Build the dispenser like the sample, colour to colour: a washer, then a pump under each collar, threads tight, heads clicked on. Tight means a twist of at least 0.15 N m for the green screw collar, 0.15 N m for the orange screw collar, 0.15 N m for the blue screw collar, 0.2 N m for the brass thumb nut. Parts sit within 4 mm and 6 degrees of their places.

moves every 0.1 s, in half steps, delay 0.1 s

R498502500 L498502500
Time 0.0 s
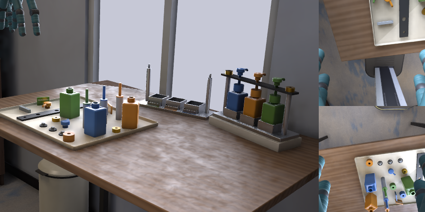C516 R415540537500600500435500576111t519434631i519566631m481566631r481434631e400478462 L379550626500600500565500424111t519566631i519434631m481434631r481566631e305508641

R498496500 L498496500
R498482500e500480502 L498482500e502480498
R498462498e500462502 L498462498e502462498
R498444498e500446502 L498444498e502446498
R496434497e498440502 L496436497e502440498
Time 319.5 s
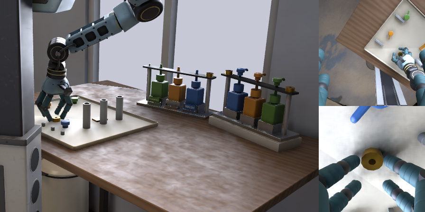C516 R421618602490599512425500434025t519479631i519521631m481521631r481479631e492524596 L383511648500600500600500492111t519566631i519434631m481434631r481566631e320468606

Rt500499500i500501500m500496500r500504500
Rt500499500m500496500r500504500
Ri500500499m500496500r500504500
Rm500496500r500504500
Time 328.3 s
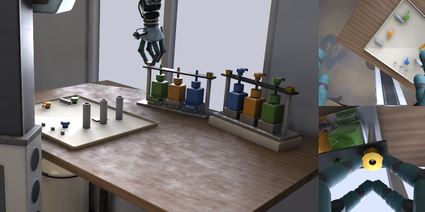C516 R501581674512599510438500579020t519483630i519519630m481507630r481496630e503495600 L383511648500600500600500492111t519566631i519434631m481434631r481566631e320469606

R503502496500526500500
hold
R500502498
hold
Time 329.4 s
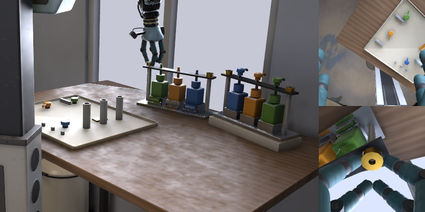C516 R501581674513599508447500585026t519479631i519522631m481510630r481492630e503495600 L383511648500600500600500492111t519566631i519434631m481434631r481566631e320469606

Rt500498500i500501500r500487500
Rt500502500i500498500m500506500r500492500
R499492496498492498500i500497500
R499482496496478497500
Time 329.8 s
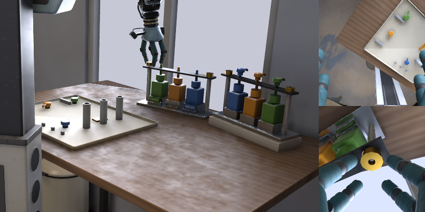C516 R501581674513599508447500585032t519476631i519525631m481522631r481478631e503495600 L383511648500600500600500492111t519566631i519434631m481434631r481566631e320469606

R498476498492448497500
R496482497488414496500
R497492495483384493500
R497498493481366493500
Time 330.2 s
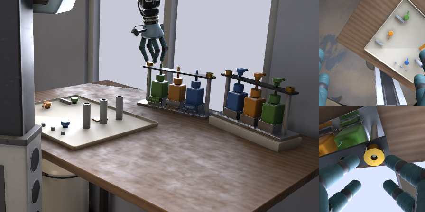C516 R501578674513599508425504565029t519477631i519523631m481523631r481477631e504493600 L383511648500600500600500492111t519566631i519434631m481434631r481566631e320469606

R497500495481358493500
R497500495481354493500
R497502495483354493500
R497502495483354493500
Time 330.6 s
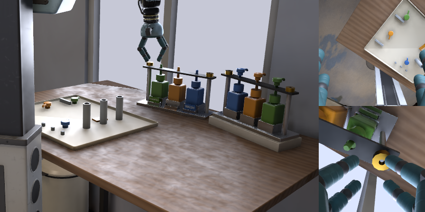C516 R500578674511599506401511494030t519477631i519524631m481523631r481477631e504495599 L383511648500600500600500492111t519566631i519434631m481434631r481566631e320469606

R497502495485354496500
R495500495485354496500
R495500495485354496500
R495502495486354496500
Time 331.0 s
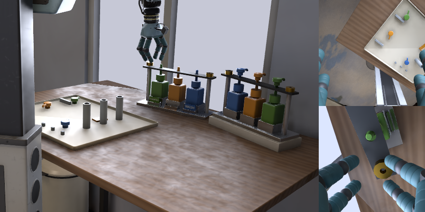C516 R500578673509599505436510424030t519477631i519523631m481523631r481477631e505496599 L384511648500600500600500492111t519566631i519434631m481434631r481566631e320469606

R495502495486354496500
R497502495488352496500e496502501
R497500495488352496500
R497500495488352496500
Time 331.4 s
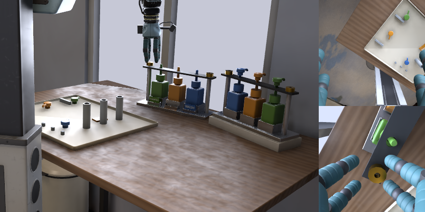C516 R499579673507600504510504401030t519477631i519523631m481523631r481477631e505497599 L384511648500600500600500492111t519566631i519434631m481434631r481566631e320468606

R495500495488354496500
R495502495490354498500
R495502495490354498500
R497502495492352501500
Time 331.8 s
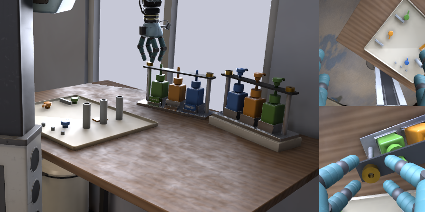C516 R498578673506600503579498438030t519477631i519523631m481523631r481477631e504498599 L383511648500600500600500492111t519566631i519434631m481434631r481566631e320468606

R497500493492352499500
R497500495492352501500
R497500495494354499500
R497502495494354501500
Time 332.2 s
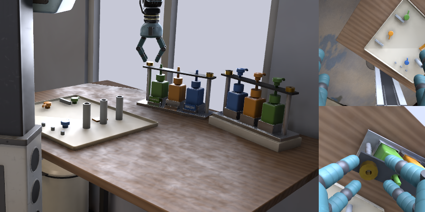C516 R498579672504600502599496514030t519477631i519523631m481523631r481477631e504499599 L384511648500600500600500492111t519566631i519434631m481434631r481566631e320468606

R497502495494354501500
R497502495494354501500
R495500495496354501500
R495502495497358504500
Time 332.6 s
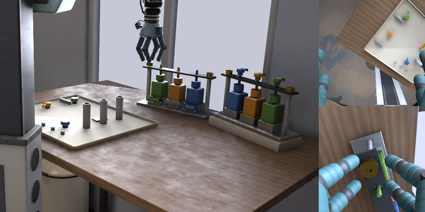C516 R497579672502600501559498581030t519477631i519523631m481523631r481477631e504500599 L384511648500600500600500492111t519566631i519434631m481434631r481566631e320468606

R497508495497378504500
R495518495498414502500e488524502
R497520495500450500500e492536497
R499516496
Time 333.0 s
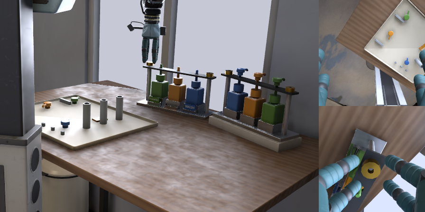C516 R497580672500600500500500600030t519477631i519523631m481523631r481477631e504503599 L384511648500600500600500492111t519566631i519434631m481434631r481566631e320468606

hold
hold
hold
R499500496
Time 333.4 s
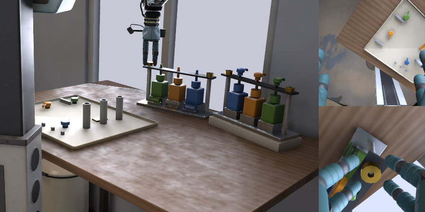C516 R497582672500600500494500600030t519477631i519523631m481523631r481477631e504505598 L384511648500600500600500492111t519566631i519434631m481434631r481566631e320468606

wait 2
Rt500504500i500496500m500496500r500504500
hold
Rt500504500i500496500r500504500
Rt500504500i500496500m500496500r500504500
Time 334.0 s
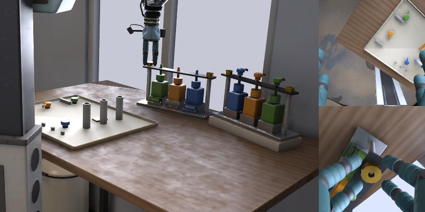C516 R497582672500600500494500600022t519481631i519519631m481519631r481481631e504505598 L384511648500600500600500492111t519566631i519434631m481434631r481566631e320468606

Rt500504500i500496500m500496500r500504500
Rt500504500i500496500r500504500
Rt500504500i500496500m500496500r500504500
Rt500504500i500496500m500496500r500504500
Rt500504500i500496500r500504500
Rt500504500i500496500m500496500r500504500
Rt500504500i500496500m500496500r500504500
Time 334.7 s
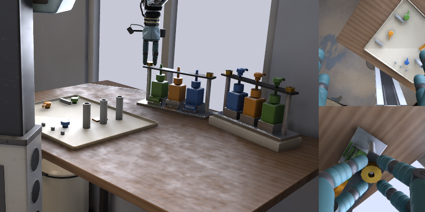C516 R497582672500600500494500600006t519489631i519512631m481513631r481489631e504505598 L384511648500600500600500492111t519566631i519434631m481434631r481566631e320468606

Rt500504500i500496500r500504500
Rt500504500i500501500m500496500r500504500
Rt500504500m500496500r500505500
Rt500499500m500496500r500505500
Rm500498500
Rt499506498i500492497m500493497r500508496
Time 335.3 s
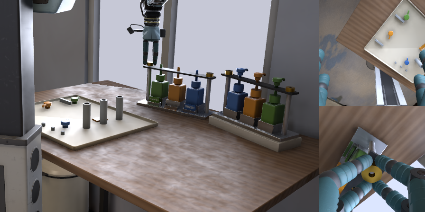C516 R497581672500600500494500600003t519492631i519512631m481508631r481493632e504505598 L384511648500600500600500492111t519566631i519434631m481434631r481566631e320468606

Rt499512495i500484493m500485492r500515492
R499502496500508500500i500484493r500515491
R498500498500550500500t500510495m500485492r500515492
R496502497500598500500t500509496i500489495m500487493r500513493
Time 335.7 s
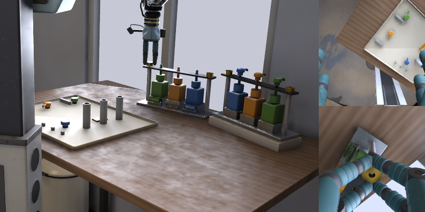C516 R497582672500600500500500600000t519495630i519507629m481507630r481495630e504506598 L384511648500600500600500492111t519566631i519434631m481434631r481566631e320468606

R496500497500636500500i500488495m500486493r500514493
R497500495500654500500t500510495i500487494m500485492r500515492
R499500496500660500500t500511494i500485492m500483491r500517490
R498502498500662500500t500513493i500483491m500481489r500519489
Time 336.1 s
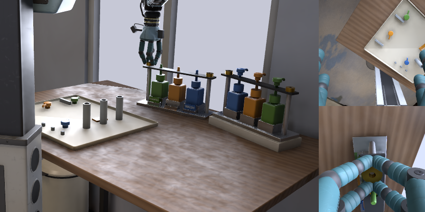C516 R497582672500600500570500572000t519496630i519507629m481507630r481495630e504506598 L384511648500600500600500492111t519566631i519434631m481434631r481566631e320468606

R498500498502664500500i500482490m500480489r500520488
R498500498502664500500
R499500496502664500500
R499500496500664500500
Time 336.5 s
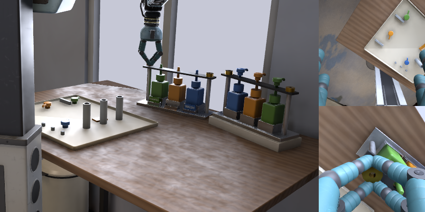C516 R497582672500600500600500491000t519496630i519506629m481506630r481496630e504506598 L384511648500600500600500492111t519566631i519434631m481434631r481566631e320468606

R499500496500664500500
R499500496500664500500
R499500496500662500500
R497500495500662500500
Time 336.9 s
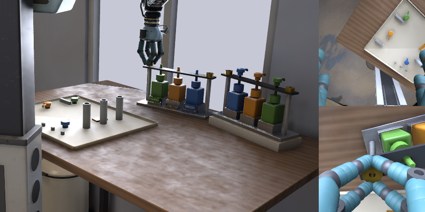C516 R497582672500600500555500417000t519496630i519506629m481506630r481496630e504506598 L384511648500600500600500492111t519566631i519434631m481434631r481566631e320468606

R497500495500664500500
R497500495500664500500
R497500495500664500500t499513493
R497500495500664500500
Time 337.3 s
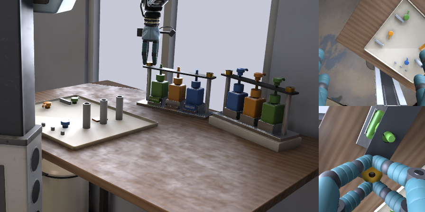C516 R497582672500600500470500405000t519496630i519506629m481506630r481496630e505506597 L384511648500600500600500492111t519566631i519434631m481434631r481566631e320468606

R497500495500664500500
R497500495500664500500
R496500497500662500500
R496500497500662500500
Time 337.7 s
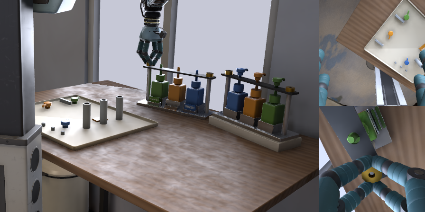C516 R497582672500600500407500463000t519496630i519506629m481506630r481496630e504506597 L384511648500600500600500492111t519566631i519434631m481434631r481566631e320468606

R496500497500664500500
R497500495500664500500
R496500497500664500500e491494505
R496500497502654500500
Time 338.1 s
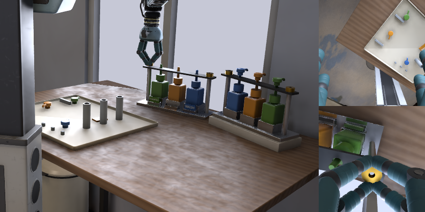C516 R497582672500600500413500549000t519496630i519506629m481505630r481498629e504507598 L384511648500600500600500492111t519566631i519434631m481434631r481566631e320468606

R497500495502614500500r500517490
R497500495502566500500
hold
hold
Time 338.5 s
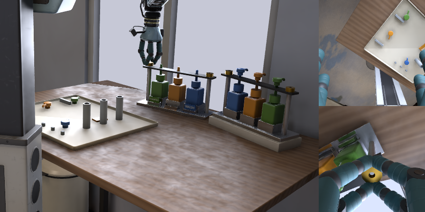C516 R497582672500600500447500585000t519496630i519506629m481505630r481498629e504506598 L384511648500600500600500492111t519566631i519434631m481434631r481566631e320468606

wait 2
Rt500511494i500485492m500484491r500514492
Rt500501498i500495497m500495496r500503497
Rt500491500i500507501m500508500r500489501
Rt499487501i500511502m500513502r500484502
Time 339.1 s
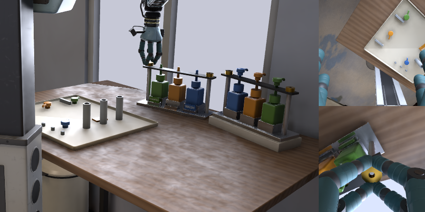C516 R497582672500600500448500586000t519493630i519507629m481505629r481497628e504506598 L384511648500600500600500492111t519566631i519434631m481434631r481566631e320468606

Rm500515502r500483502
Rt500494501m500510502r500486502
Rm500503500r500493501
Rr500500501
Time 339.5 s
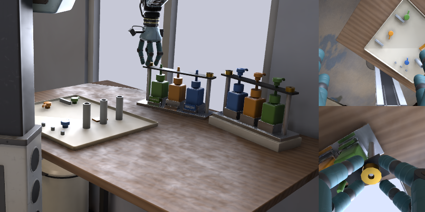C516 R496582672500600500448500585018t519483631i519517631m481519631r481480631e504506598 L383511648500600500600500492111t519566631i519434631m481434631r481566631e320468606

R500500498500474500500m500499500
R500498498500426500500r500503500
R500496498500380500500
R499494496500352500500
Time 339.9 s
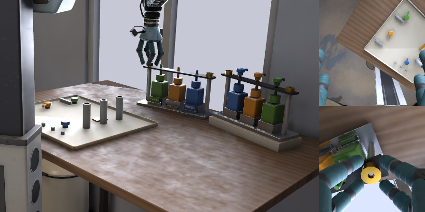C516 R497582672500600500425500566018t519482631i519517631m481518631r481482631e504506598 L384511648500600500600500492111t519566631i519434631m481434631r481566631e320468606

R499496496500342500500
R499496496500338500500
R500498498500338498500
R500498498500336498500
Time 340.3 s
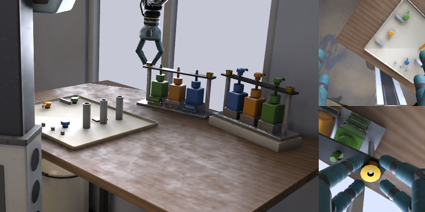C516 R497581672500600500401500485018t519482631i519517631m481518631r481482631e505506598 L384511648500600500600500492111t519566631i519434631m481434631r481566631e320468606

R498498498500336498500
R499500496500336500500
R499500496500338500500
R501500496500338500500
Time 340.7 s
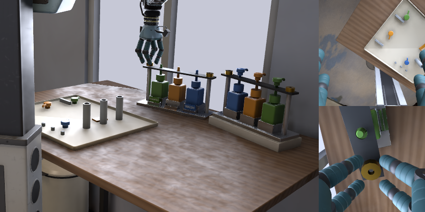C516 R497581672500600500449500414018t519482631i519517631m481518631r481482631e505506598 L383511648500600500600500492111t519566631i519434631m481434631r481566631e320468606

R500500498500336500500
R498500498500336500500
R498502498500336500500
R499500496500338500500
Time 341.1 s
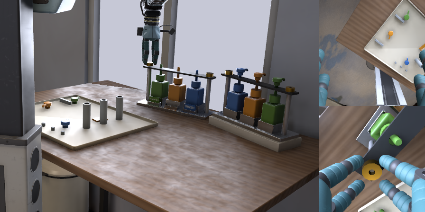C516 R497581672500600500535500406018t519482631i519517631m481518631r481482631e504506598 L384511648500600500600500492111t519566631i519434631m481434631r481566631e320468606

R499500496500338500500
R499500496500336500500
R498500498502336500500
R498500498502336500500
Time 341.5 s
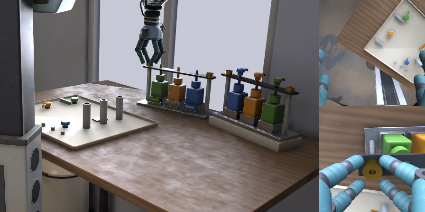C516 R497581672500600500595500469018t519482631i519517631m481518631r481482631e504506598 L384511648500600500600500492111t519566631i519434631m481434631r481566631e320468606

R500500498500338500500
R501502496500338500500
R501502496500336500500
R499504496500336500500
